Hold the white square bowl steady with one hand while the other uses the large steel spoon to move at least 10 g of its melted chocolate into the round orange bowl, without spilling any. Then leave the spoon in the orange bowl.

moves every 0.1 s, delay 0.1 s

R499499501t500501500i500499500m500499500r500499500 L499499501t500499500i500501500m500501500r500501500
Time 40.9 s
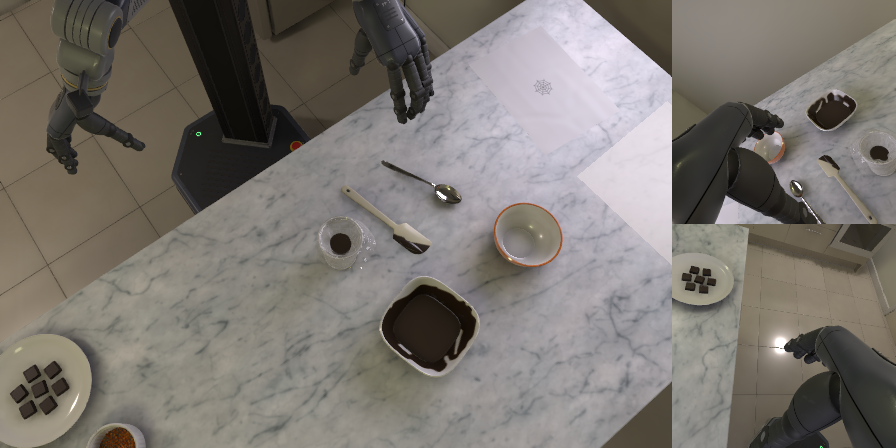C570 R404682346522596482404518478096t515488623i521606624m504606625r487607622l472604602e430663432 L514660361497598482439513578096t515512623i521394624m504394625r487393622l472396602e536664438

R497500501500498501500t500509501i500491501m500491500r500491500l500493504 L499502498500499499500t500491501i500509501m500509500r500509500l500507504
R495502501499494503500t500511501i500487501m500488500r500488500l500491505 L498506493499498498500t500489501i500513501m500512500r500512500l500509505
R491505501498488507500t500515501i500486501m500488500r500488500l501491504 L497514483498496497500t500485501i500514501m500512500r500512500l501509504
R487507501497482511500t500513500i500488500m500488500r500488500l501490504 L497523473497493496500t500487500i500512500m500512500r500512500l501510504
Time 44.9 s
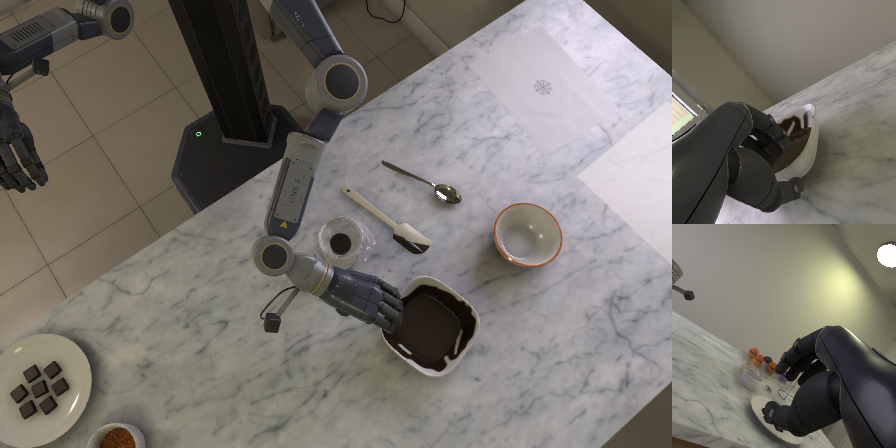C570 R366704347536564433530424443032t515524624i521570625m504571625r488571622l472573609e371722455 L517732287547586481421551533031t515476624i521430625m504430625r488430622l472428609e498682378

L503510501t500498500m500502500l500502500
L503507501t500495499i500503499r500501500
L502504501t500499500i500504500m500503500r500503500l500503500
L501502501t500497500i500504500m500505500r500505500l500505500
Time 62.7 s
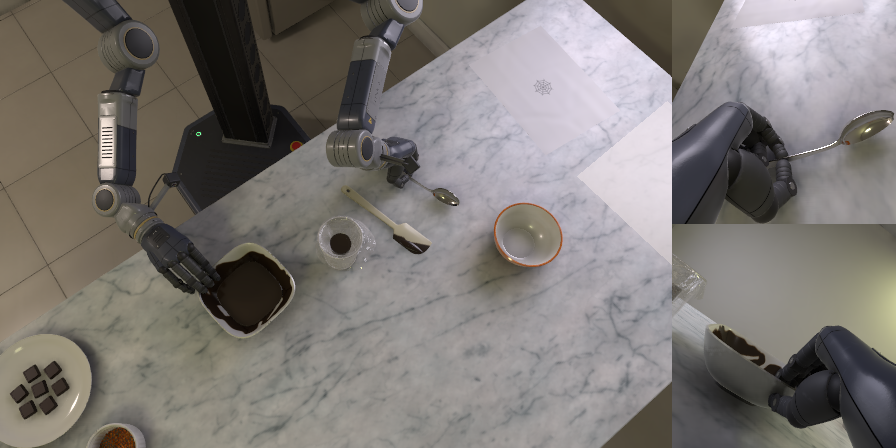C570 R438736310559562449546422459004t515534624i520551626m504553625r488563621l472550609e396705418 L536748366527592473448490415000t517461605i519449607m506456563r490459557l479459552e524691431

R499498501502500501500 L502470500497498504500t502492496e507488501
R499498501502500501500t502512497 L504464498496496509500t502493497r500498499e507489502
R500498501502500501500t502513496i500497498m500499499 L510463494493493514500e507490502
R500498500502500502500t502515495i500496498r500499500 L515464490489491519500t502492496e506490501
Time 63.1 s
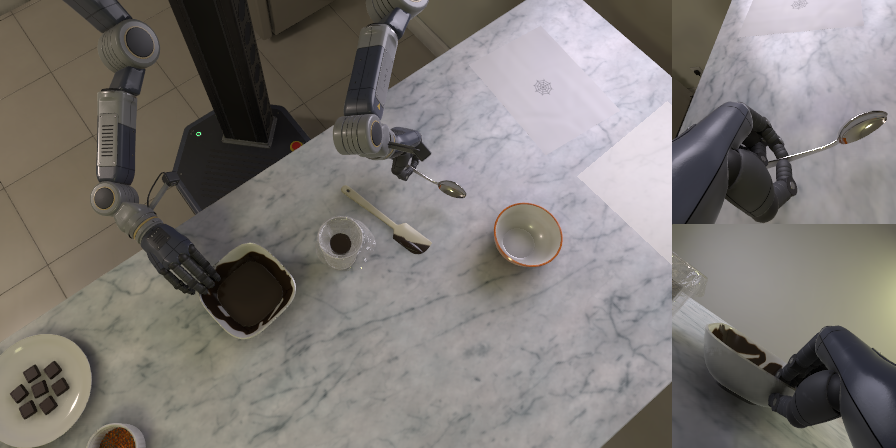C570 R438736310558566451549425456004t515534624i520551626m504553625r488563621l472550609e396704418 L537737365521593470451483414000t518461605i519449607m506455563r490458556l478458551e527687432

R500498500502500502500t503515495i500496498 L520467485487490522500t502490495i502508495e505490498
R500498500502500501500i500496498 L525471481486489522500t502489494i502510494e505490493
Ri500497498 L528476479484489521500t502488493i503511493e504491490
R499498501 L528481478483489521500t502486492i503513492e503492488
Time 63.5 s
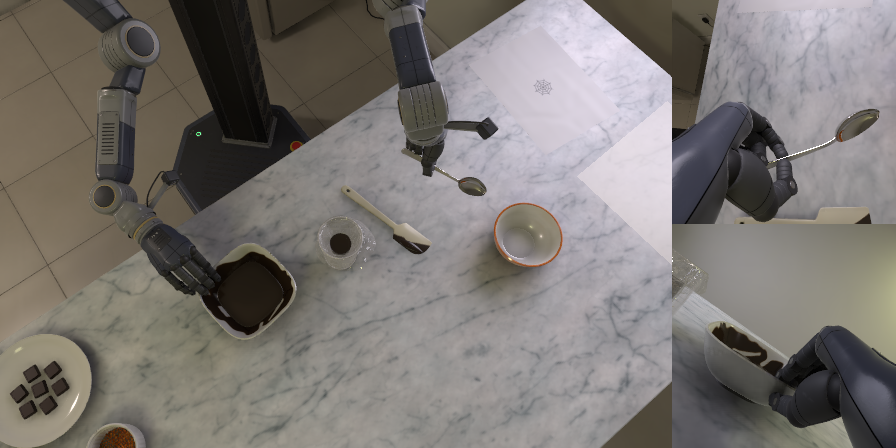C570 R438736309556569454551428453003t515535624i521551626m504553624r488563621l472550609e396704417 L543724359500591458471460413000t518461605i519448607m506455563r490457556l478458551e529683430

L529485477482489520500t502485490i503514490e503491486
L530489476482489519500e502490483
L531495475482490518500t502484490i503515490e501489480
Rt503515495i500497498r500498499 L530502475482490516500
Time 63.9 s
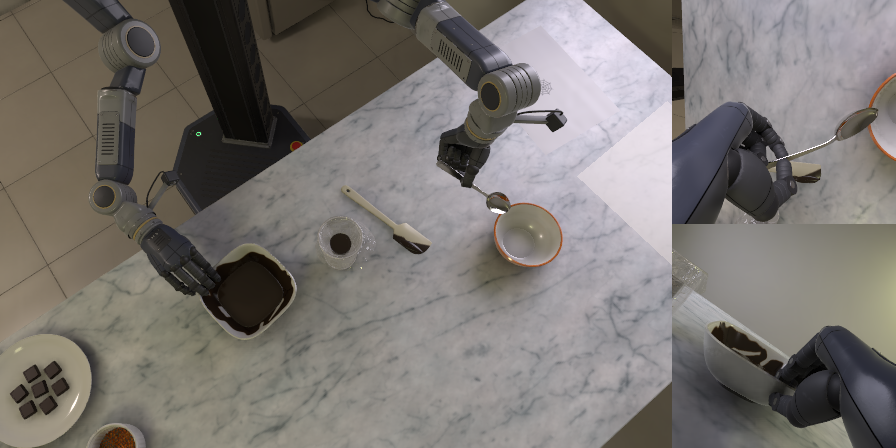C570 R439736309555569454551428452002t515535624i521550626m504553624r488563622l472550609e396704417 L555716347482574436502435424000t518460605i519449607m506455562r490457556l478458551e530679424

Ri500498498 L527510478485492511500
L522516482490494507500
Rr500499500 L514517488495497504500
L507514495
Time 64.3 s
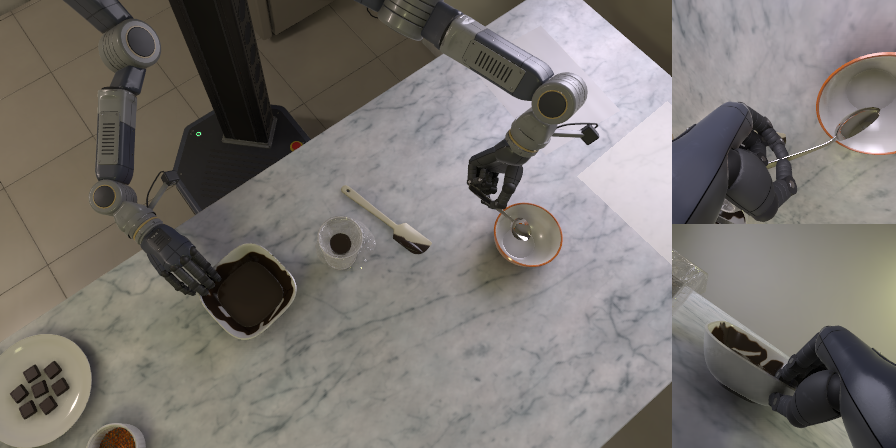C570 R439736309555569454551428453002t515535624i521550626m504553624r488563621l472550609e396704418 L569718334477551417529422444000t518460605i520449607m506455562r490457556l478458551e530673413

R499498501500500500500 L502507499500499499500
Lt503486492i503513492
Lt502490495i502509495l500500499
Rt504516494i500497498m500499499r500498499 Lt501493497i501507497
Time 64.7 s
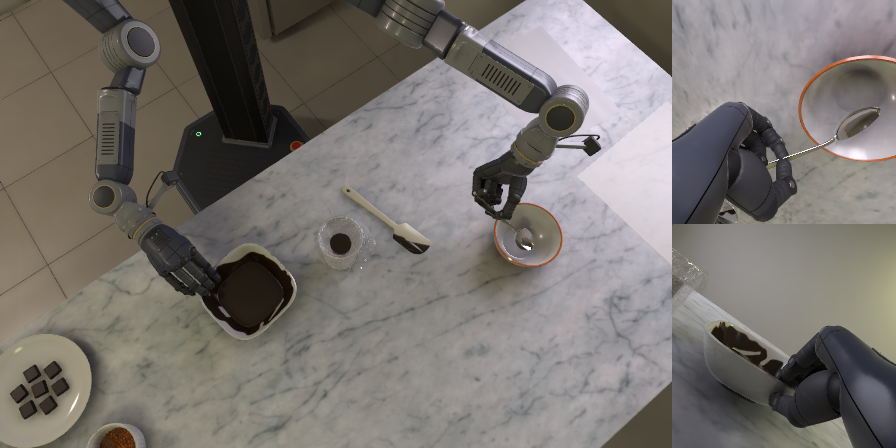C570 R438736309555570455551429452002t515535624i521550626m504553624r488563622l472550609e396704418 L571722332477550416531422446000t518460605i519449607m506455562r490457556l478458551e529671408

Rt504518494i500496498m500498499 Li501507496
Rt504520493i499495497
Ri499496497
Rt504519493 L498498503
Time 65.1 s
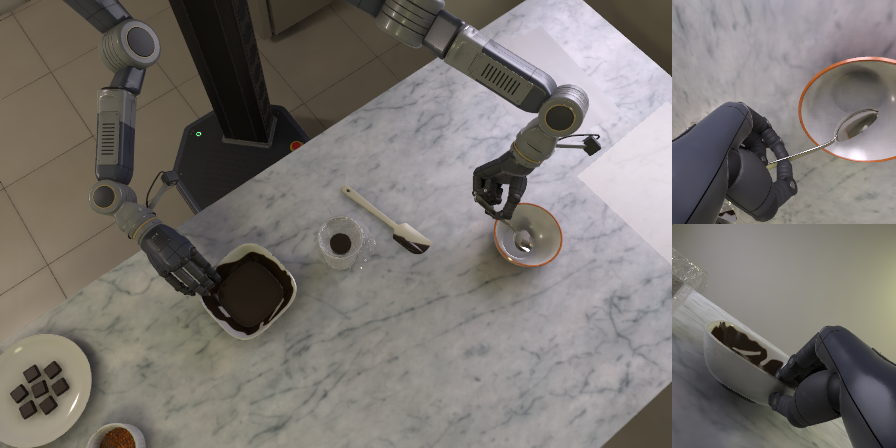C570 R439736309555570455551429452002t515535624i521550625m504552624r488563621l472550609e396704417 L571722332477550416530422445000t518461606i519449608m506455562r490457556l478458550e529671408

Rt504519493i500496498
L498499502
Rt503515495i500493498m501496498
hold
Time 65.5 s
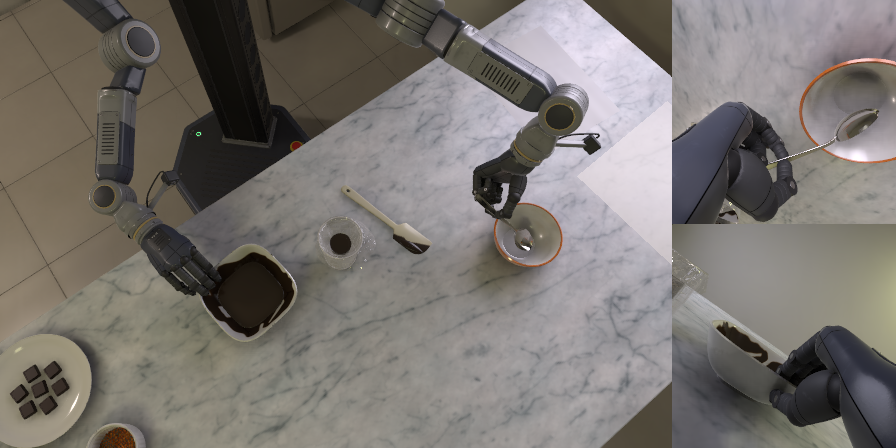C570 R439736309555570454551428453000t515538624i521552626m504554625r487564621l472550609e396704417 L571722333478550416530422445000t518461606i519449608m506455562r490457556l478458550e529671409

L499501503498500498500
R499500502499500499500 L499505505494499496500
R499500503498500499500 L500511508490497494500
R499500503498500499500 L501515509487496491500
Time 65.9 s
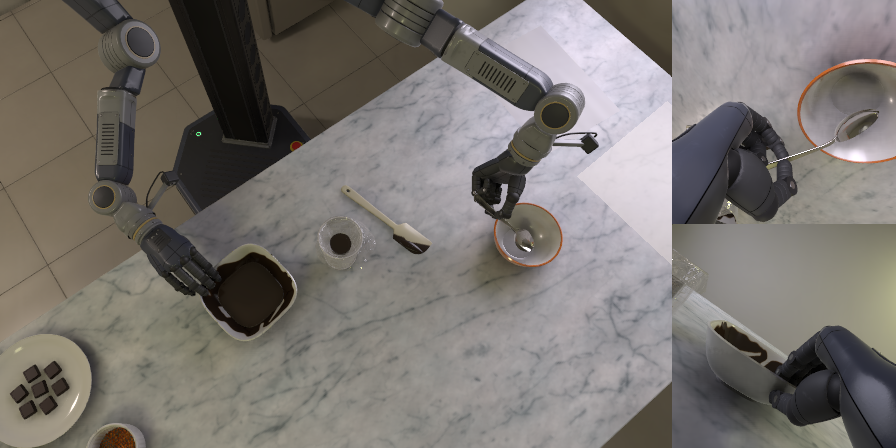C570 R439736309556569454551428453000t515537624i522551626m505554624r487564621l472550609e396704417 L571724333479547414529419449000t518461606i519449608m506455562r490457556l478458550e529675413

R499500503498500500500 L500515508488497492500
R499501502498500499500 L499512505493498495500
L499510502497499498500
L499508501
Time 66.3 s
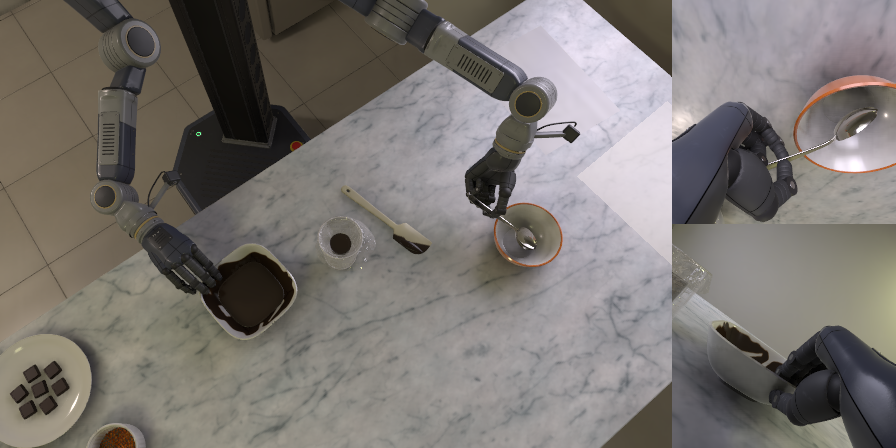C570 R439736310556567452551426456000t516537624i522551626m505554624r487564621l472550609e396704418 L572730335487535407522410463000t518461606i519449608m506455562r490457556l478458550e525689424

R499499501500501500500 L498505501t501496498i501504498
Lt500499500i500501500
Lt500502500i500499500
L499498502t500503500i500497500
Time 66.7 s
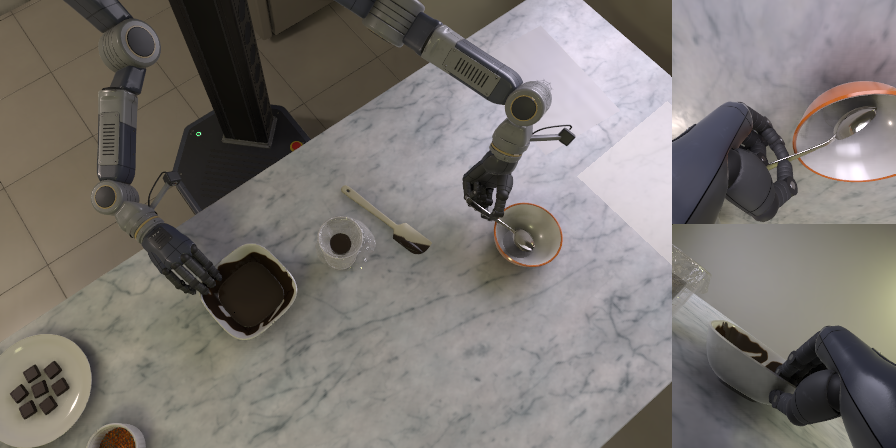C570 R439736310556567451551426456000t516537624i522551626m505554624r487564621l472550609e396705418 L572732335488534407522409464000t518462607i519448609m506455562r490457556l478458550e524690424

Lt500504500i500496500
Lt500507499i499490499m500501503r500501502l500501501
Lt499510501i498488499m500501506r500500504l500501503
Lt500507501r500501504l501502506
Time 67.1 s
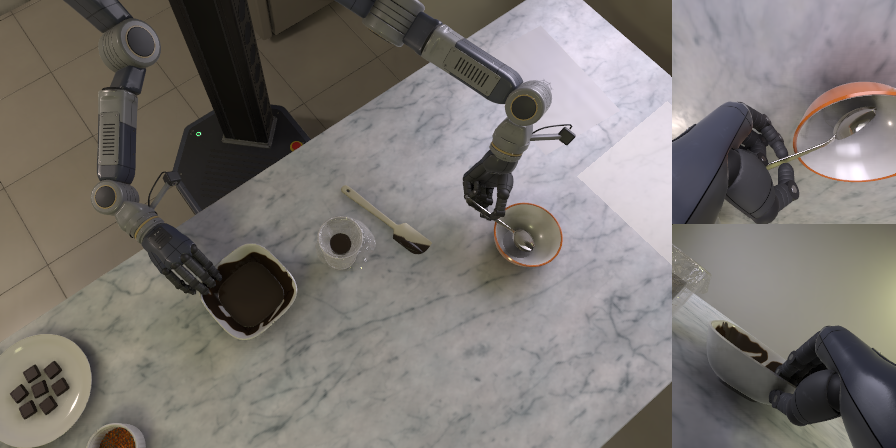C570 R439736310556567451551426456000t516537624i522551626m505554624r487564621l472550609e396704418 L572732336488534407522409464002t518466606i519443609m506455563r490457556l478459550e524690424

Lt500503500m500500506r500502506l501501504
Lm500500506r500502505
Lr500500503l500500502
Ri499494497r500496499 Lm500500503r500500502
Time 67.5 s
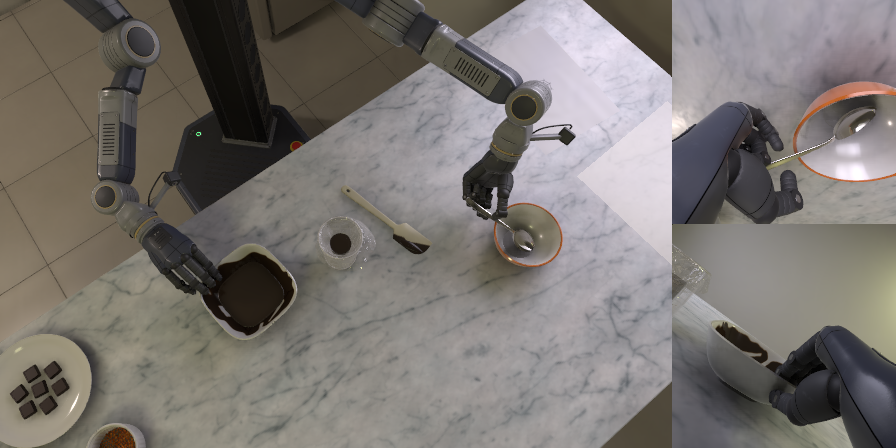C570 R439736310556567451551426456000t516537624i522551626m505554624r487564621l472550609e396704418 L572732336488534407522409464013t518473607i517433608m506456570r490459562l478460555e524690424

L498498502499499500500r500500502
L496498503498497501500l500500502
L493496504497494502500
L490494505495492503500e491514516
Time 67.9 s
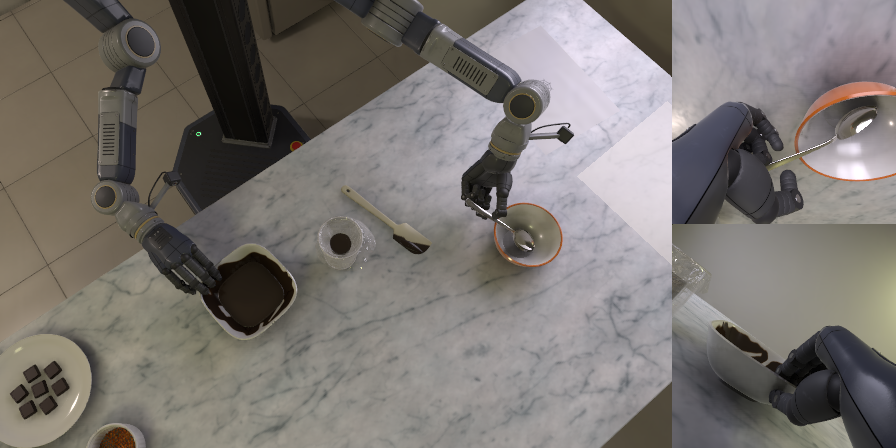C570 R439737310556567451551426456000t516537624i521551625m505554624r487564621l472550609e396705418 L572732336489534406523409465013t518473606i517433608m506456574r490459565l478460557e524691425

L488494507494490503500l501500501
L487494507494490503500
L489494506494491503500
Ri499495498m500495497 L492495504496494503500
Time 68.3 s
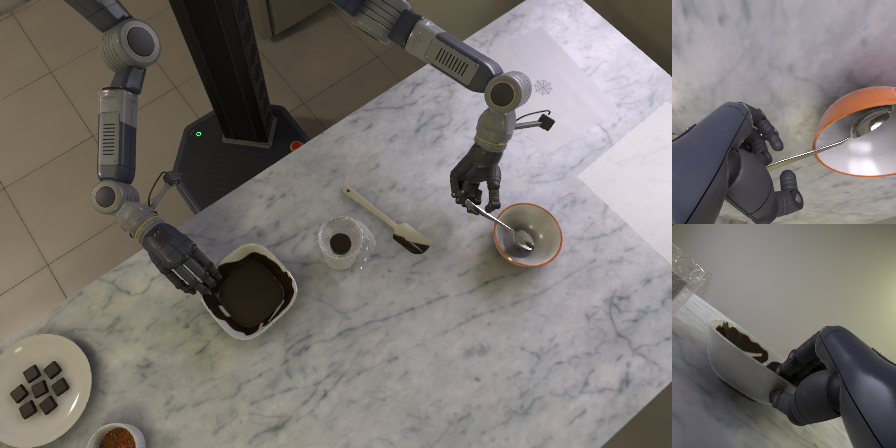C570 R439737310556567451551426456000t516537624i521552625m505554624r487564621l472550609e396704418 L568730338500527404531408474013t518473606i517433608m506456574r490459566l478461559e518699433

L495496503498497502500
hold
L499499501499499500500
hold
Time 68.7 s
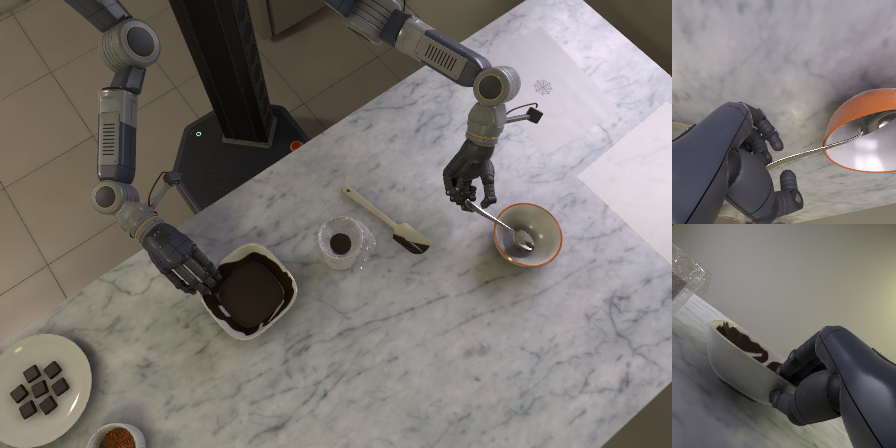C570 R439737310556567451551426456000t516537624i521552625m505554624r487564621l472550609e396704418 L566728339507522403536408482013t518473606i517433608m506456574r490459566l479460559e515702435

hold
L497499500500499500500
Rm500495498r501495498 L495500499500498500500t500496500i501504500
Lt500495500i501505500
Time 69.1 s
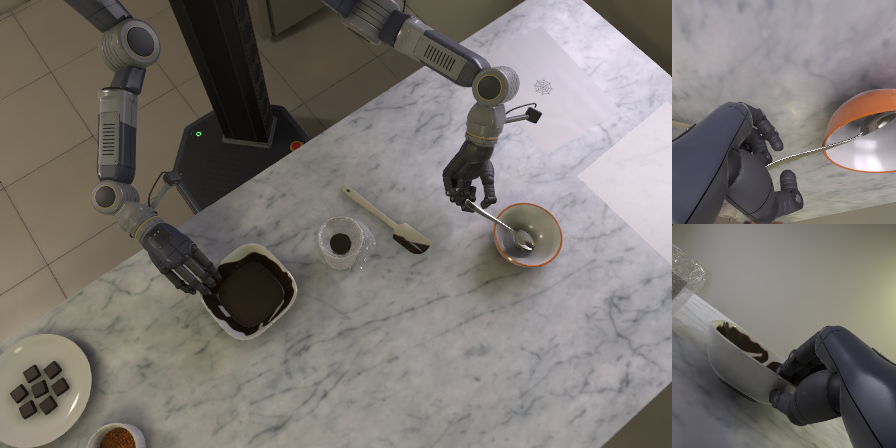C570 R439737310556567451551426456000t516537624i521552625m504554624r487564621l472550609e396704418 L566728339508522403536408482013t518473606i517433608m506456574r490459566l479460559e515703436

Li501505500
Li500505500
Li500505500
Lt500499500i500505500
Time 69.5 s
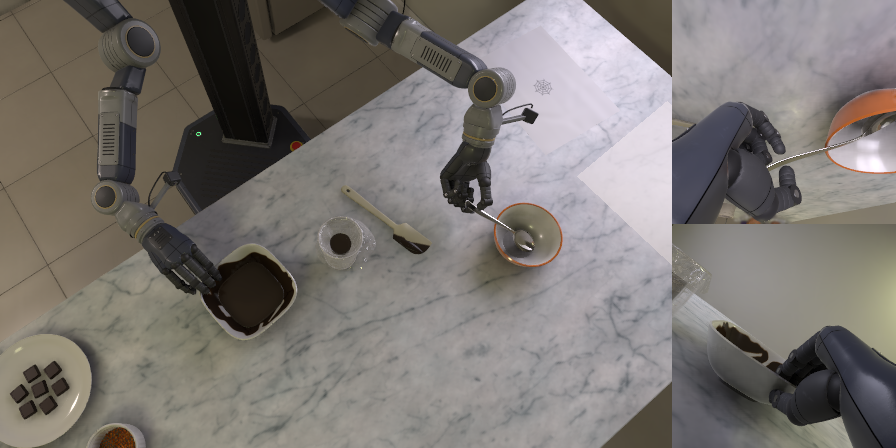C570 R439737310556567451551426456000t516537624i521552625m504554624r488564621l472550609e396704418 L565729338509522403536408483006t518468606i518438608m506456574r490459566l479460559e514703436

Lt500497500i501505500
Lt500496500i501505500
Lt500496500i501505500
Lt500497500i500504500
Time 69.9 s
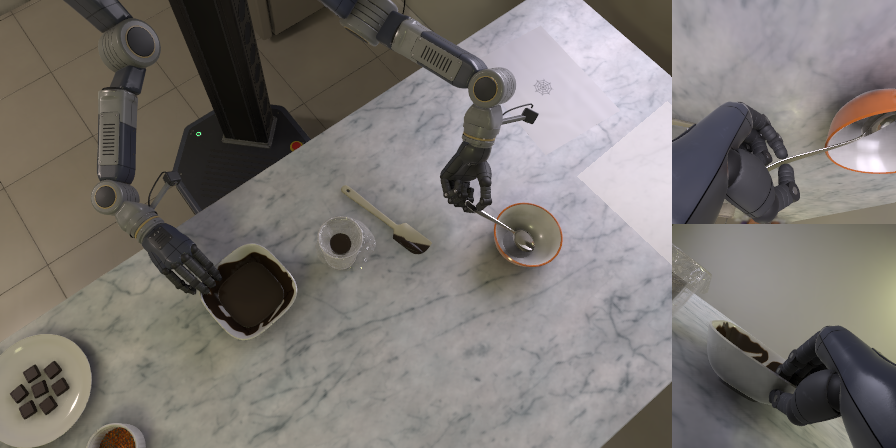C570 R439737310556567452551426456000t516537624i521552625m504554624r488564621l472550609e396704418 L565729338509522403536408483001t518466607i519444608m506456574r490459566l479460559e514703436

Lt500497500
Lt500500499i500501500
Lt500496497i501506496m500500499r500500499l500500499
Lt501490493i502512491m500500497r500500497l500500497
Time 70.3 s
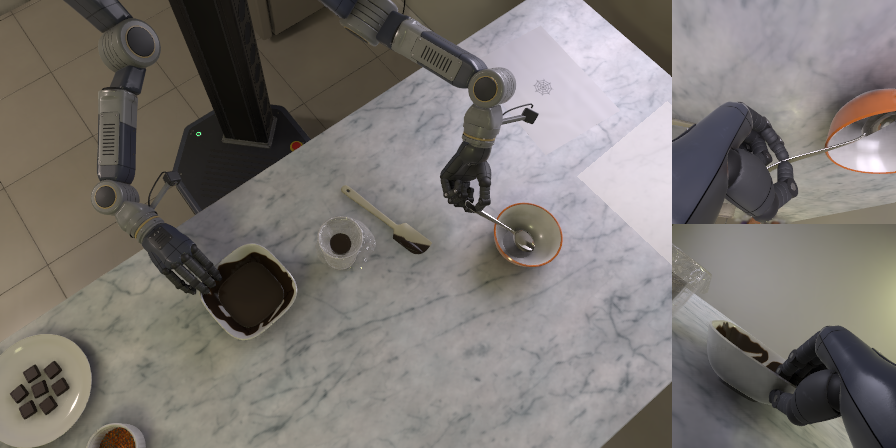C570 R439737310556567452551426456000t516537624i521552625m504554624r488564621l472550609e396704418 L565729338509522403536408483000t518463607i519448609m506456574r490459566l479460559e514703436

Lt502485490i504515488
Li503514489m500500497r500500497
Lt502484491i503515489m500500497r500500497l501499498
Lm500500497l501499498
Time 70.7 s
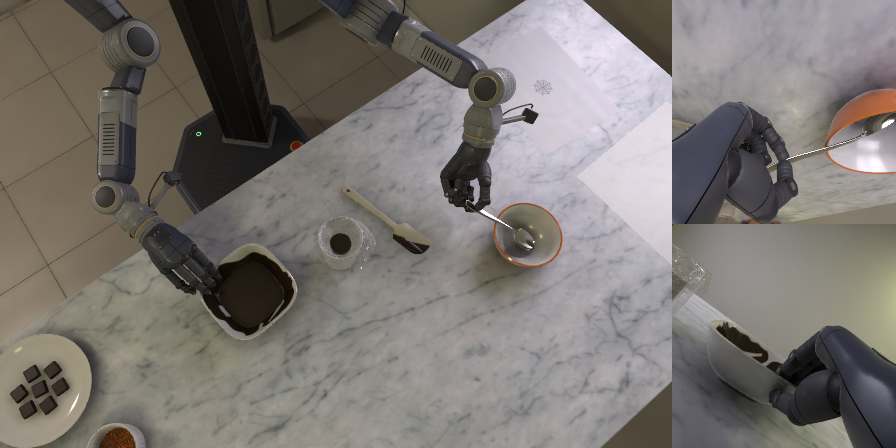C570 R439737310556567452551426456000t516537624i521552625m504554624r488564621l472550609e396704418 L565729338509522403536408483000t518462605i520449607m506456571r490459563l479460557e514703436

L498498501m500500497r500500497l501499498
L498496501m500500497l500500498
L499494501i504516488m500500497r500499497l500500498
L500487501e499501494
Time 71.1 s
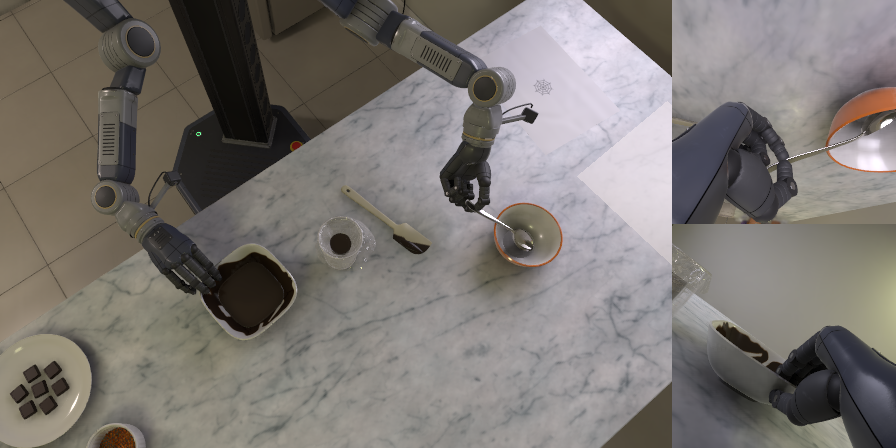C570 R439737310556567452551426456000t516537624i521552625m504554624r488564621l472550609e396704418 L565728338509522403536408483000t518462606i519449608m507456566r490459559l479459553e514703436

L499480501500500499500m500500497r500499498l500499498e498502491
L497478503498501496500e495504493
L496479505496502493500m500499498r499499498e491508496
L495486508494503489500e482515498
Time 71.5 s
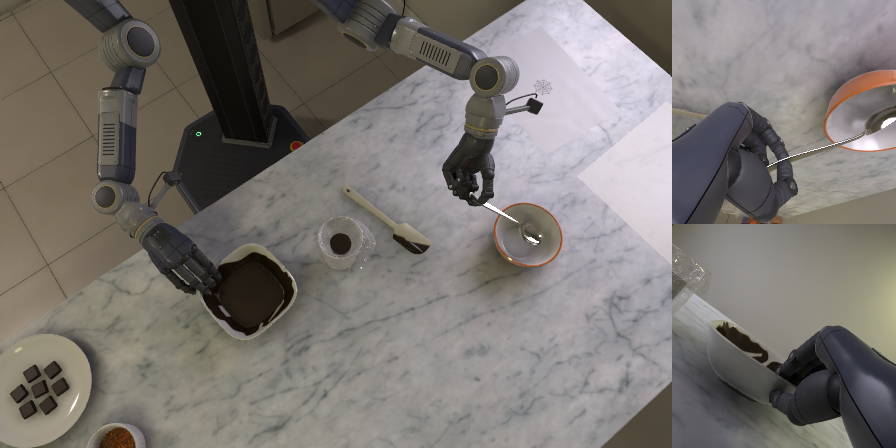C570 R439736310556567452551426456000t516537624i521552625m504554624r488564621l472550609e396704418 L565721339509520403534407484000t518462606i519449608m507456564r490458557l478459551e513704433

L494494511491504484500e474520502
L493499512489505481500e468522503
Rt502515494m500494497r500496499 L493500513489506480500e466521499
L493501513490506481500e468517498
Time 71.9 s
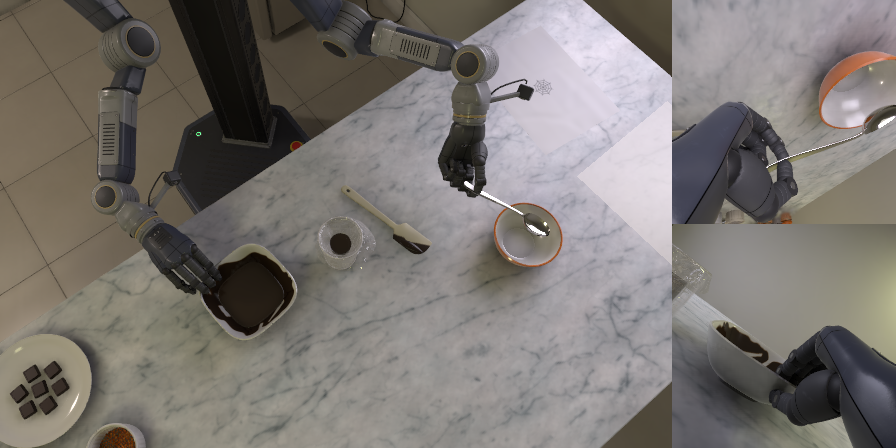C570 R439737310556567452551426456000t516537624i521552625m504554624r488564621l472550609e396704418 L562717343505504400509400497000t518462606i519449608m507455563r490458556l478458551e502712434

L493501512491505482500e472513499
L495500509493504486500e480509498
L496500506495503491500e488505498
L498499504497501496500e494502499
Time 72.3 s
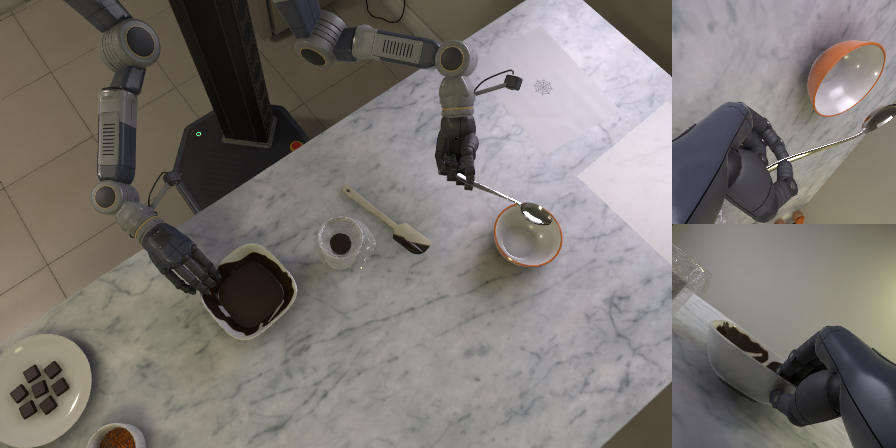C570 R439737310556567451551426456000t515538624i521552625m504554624r488564621l472550609e396704418 L560718347497491400486401509000t518462606i519449608m507455563r490458556l478458551e490718434

hold
hold
hold
hold
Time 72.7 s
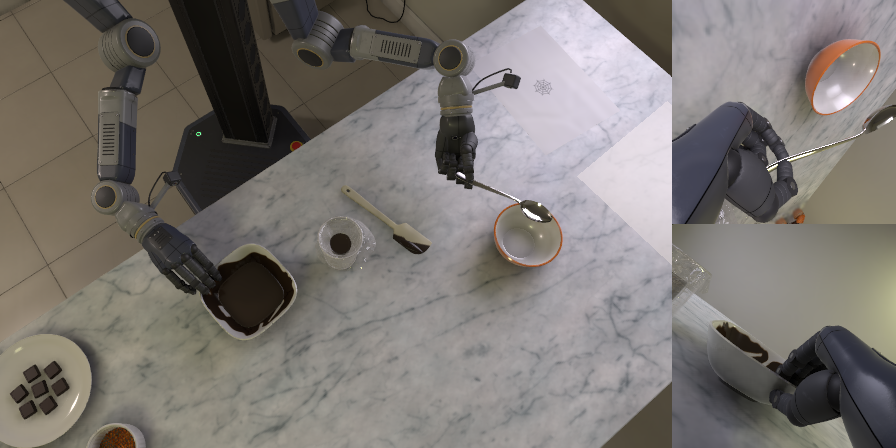C570 R439737310556567451551426456000t515537624i521552625m504553624r488564621l472550609e396704418 L560718348497490401484402511000t518462606i519449608m507455563r490458556l478458551e488719434

L488498499502502499500
L476496498504504498500
L462492497505507498500
L450486497505510498500
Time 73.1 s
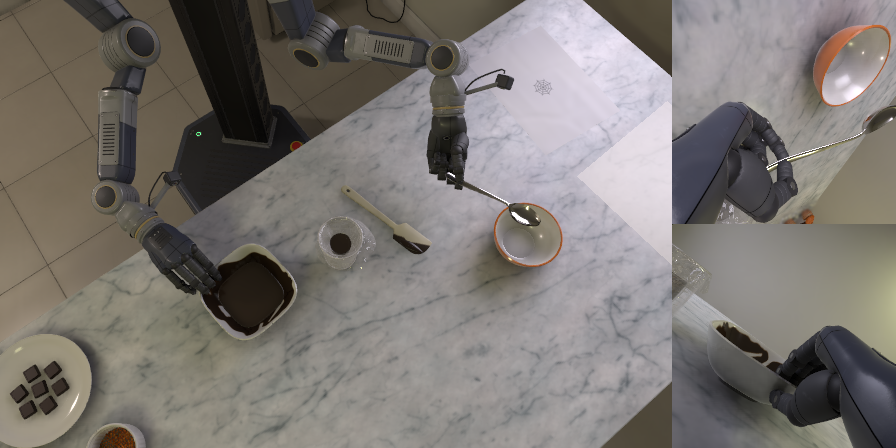C570 R439737310556567451551426456000t515537624i521552625m504553624r488564621l472550609e396704418 L555717347494493400483402508000t518462606i519449608m507455563r490458556l478458551e486720434

L445481497503512499500
L445477498501512499500
L445477498500513500500
L444478498500514500500
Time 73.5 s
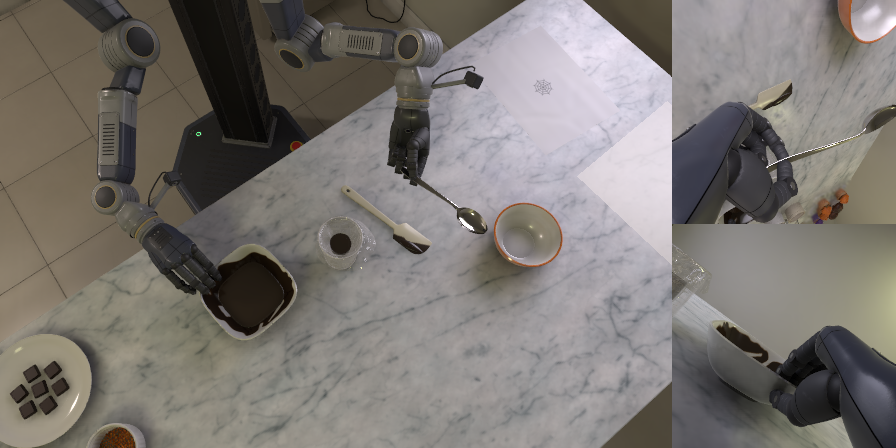C570 R439737310556567451551426456000t515537624i521552625m504553624r488564621l472550609e396704418 L529709346476498403482402506000t518462606i519449608m507455563r490458556l478458551e479722434

L443479498500514500500
L443481497499514500500e494502503
L442484496499514500500
L442487495500514500500
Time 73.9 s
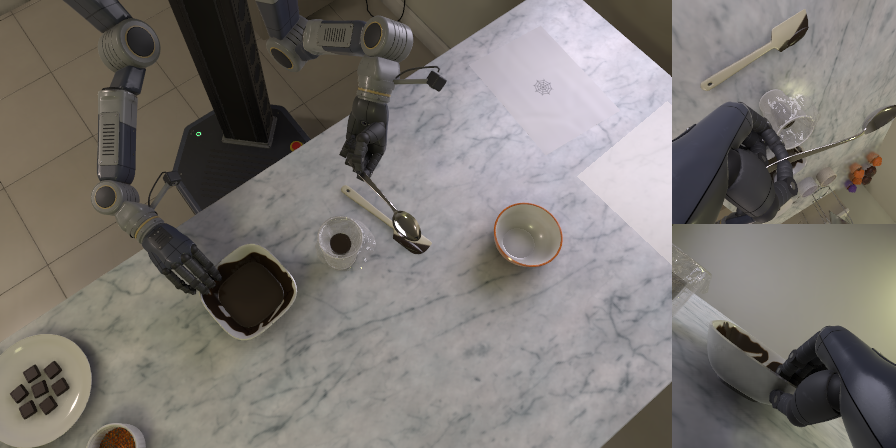C570 R439737310556567451551426456000t515537624i521552625m504553624r488564621l472550609e396704418 L504701345457498410484402509000t518462606i519449608m507455563r490458556l478458551e475723435

L441490494500514500500
L441494494499513500500
L441500493499513500500
L442506493500513500500
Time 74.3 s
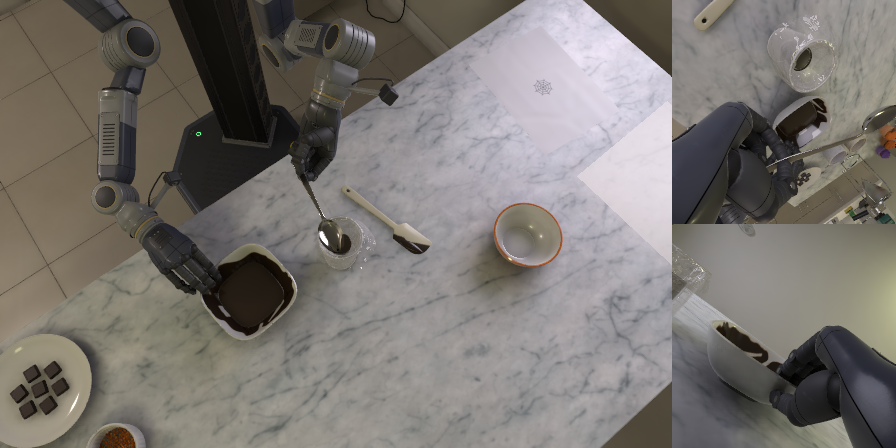C570 R439737310556567451551426456000t515537624i521552625m504553624r488564621l472550609e396705418 L477698343440498420486402512000t518462606i519449608m507455563r490458556l478458551e471723435

L444514492500509500500
L447521492500505500500
L454528493503503501500
L462532494506501502500
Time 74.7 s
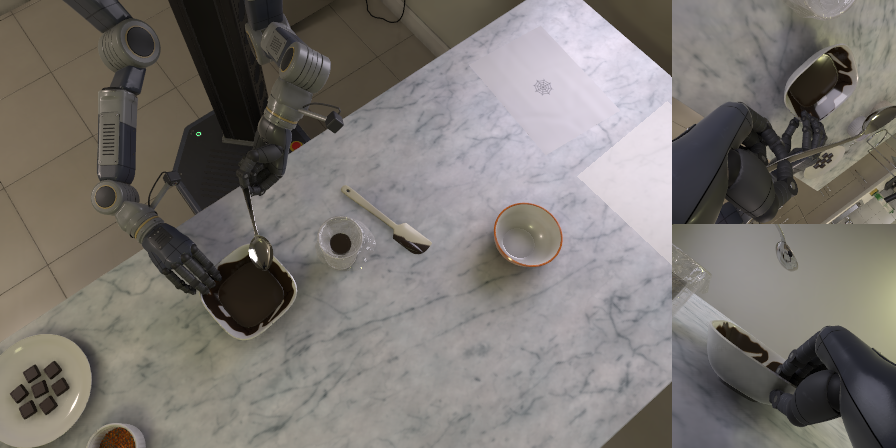C570 R439737310556567451551426456000t515537624i521552625m504553624r488564621l472550609e396705418 L453705340431499428488402513000t518462606i519449608m507455563r490458556l478458551e462724439

R499499501 L474527495513500503500
L486519496520500505500
L496512494525500507500e551497466
L500509493527500508500e555492460
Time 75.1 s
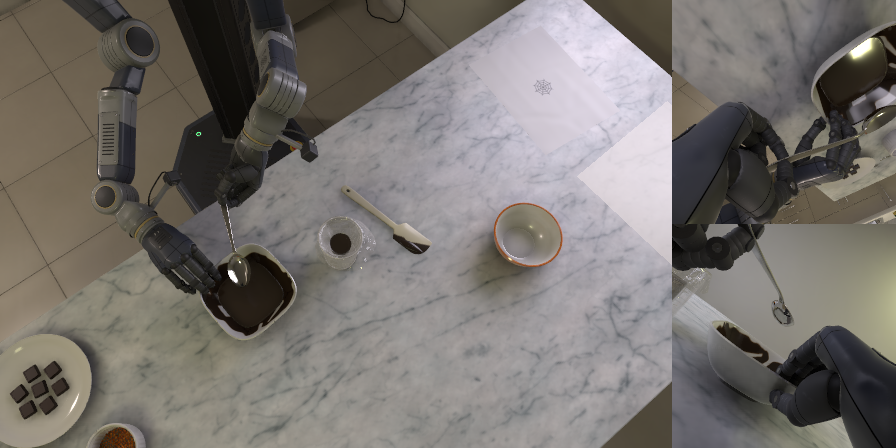C570 R439737310556567451551426456000t515537624i521552625m504553624r488564621l472550609e396705418 L443716337430511429494401490000t518462606i519449608m507455563r490458556l478458551e465724438

L503512493522500506500e539491469
L502517494514500504500e519494482
Rt502514495m501493496r500496498 L501518496507500502500
L500515498
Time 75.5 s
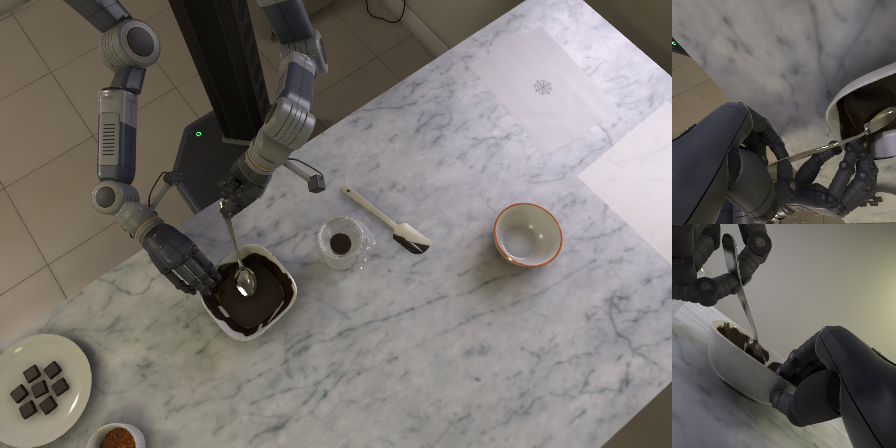C570 R439737310556567451551426456000t515537624i521552625m504553624r488564621l472550609e396704418 L444724334429526434502408462000t518462606i519449608m507455563r490458556l478458551e481721425

L500510498498500500500
L501506497497500499500
L501504495497500499500
L501503494497500499500
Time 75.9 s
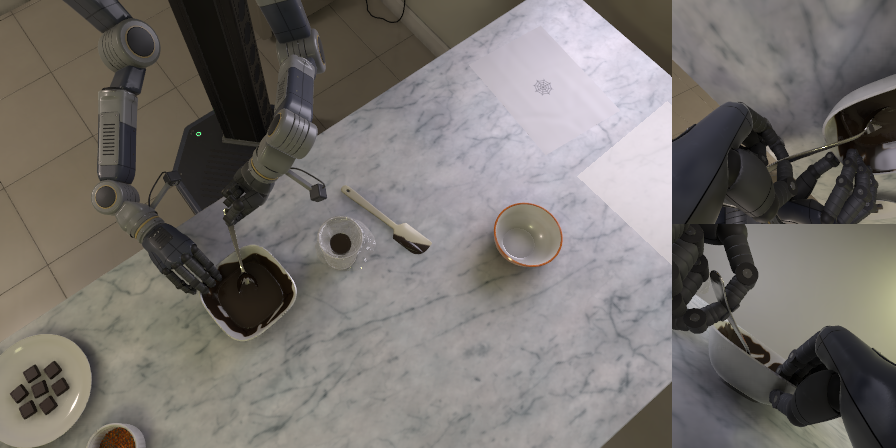C570 R439737310556567451551426456000t515537624i521552625m505553624r488563620l472550609e396705418 L445728333429525434502407463000t518462606i519449608m507455563r490458556l478458551e479721426

L502503494497500499500
L502502494496500499500
L501502494495500498500
L501503495492499497500
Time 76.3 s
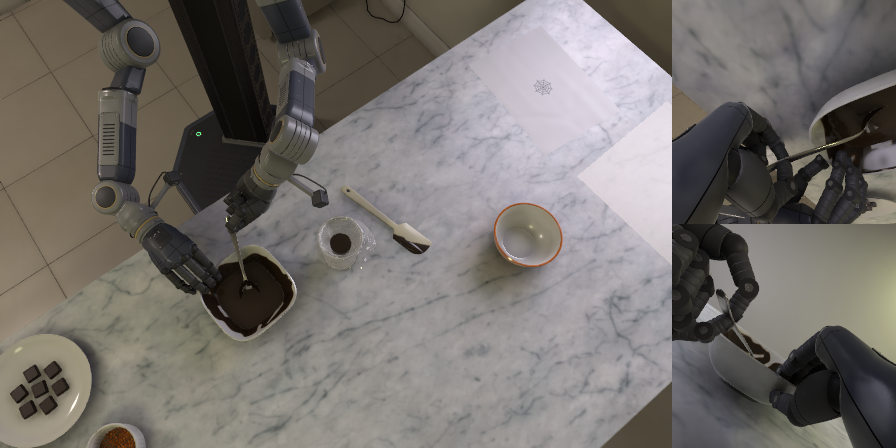C570 R439737310556567452551426456000t515537624i521552625m505553624r488563620l472550609e396705418 L446729329429522433501405468000t518462606i519449608m507455563r490458556l478458551e480721426

L500504498484499495500
L499503501477500493500
L498497502472500492500
L499491503471500491500
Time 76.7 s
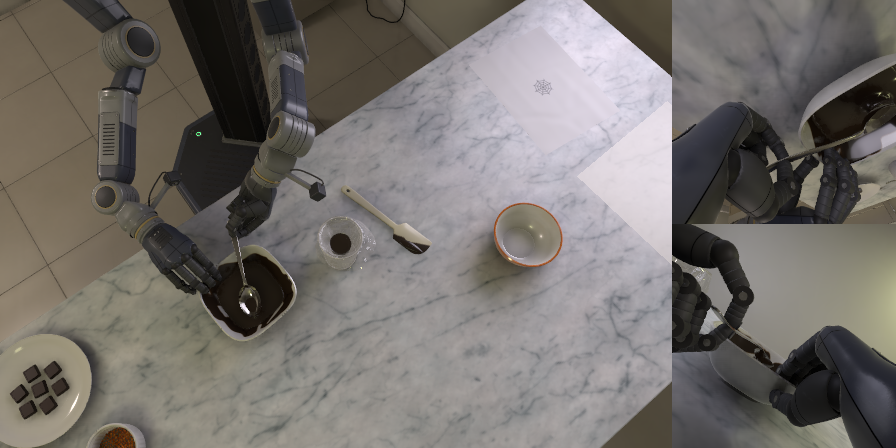C570 R439737310556567452551426456000t516537624i521552625m505553624r488563620l472550609e396705418 L446731327430509429493400494000t518462606i519449608m507455563r490458556l478458551e471723434

L499489503477500492500
L499490501484499495500
L499493501492499498500
L500497501497500499500
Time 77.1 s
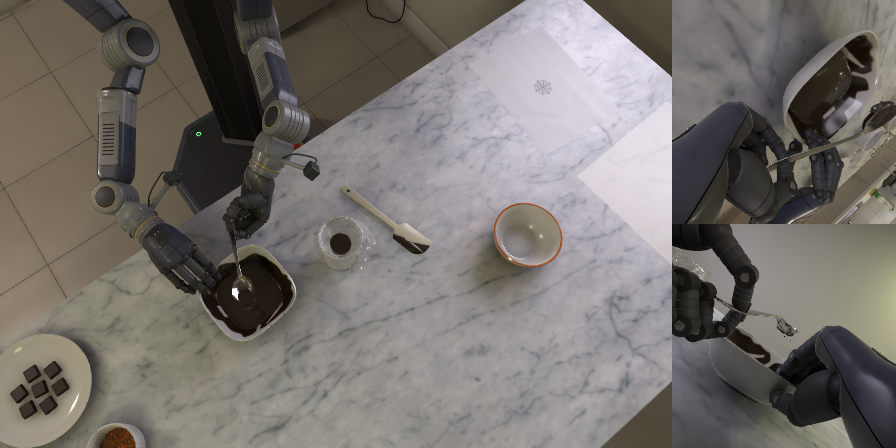C570 R439737310556567451551426456000t516537624i521552625m505553624r488563620l472550609e396704418 L446726328431493428485404525000t518462606i519449608m507455563r490458556l478458551e455723444

hold
L499500501500500500500
hold
hold
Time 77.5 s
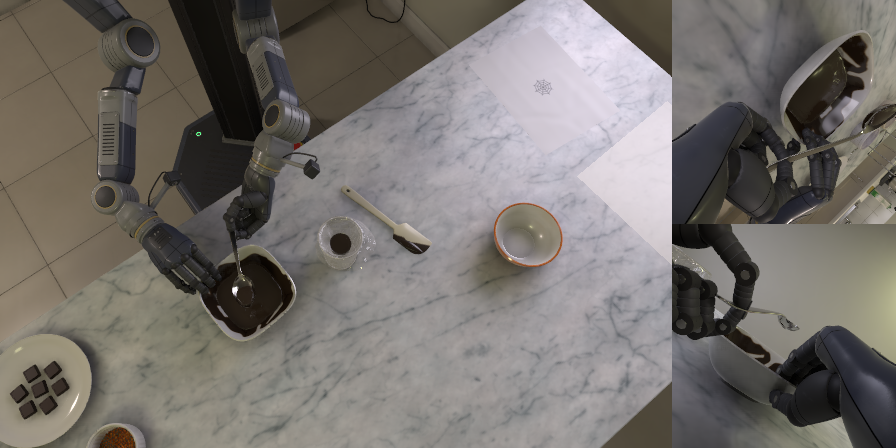C570 R439737310556567451551426456000t516537624i521552625m505553624r488563620l472550609e396705418 L446726328431492428484405526000t518462606i519449608m507455563r490458556l478458551e455723445

hold
hold
hold
hold
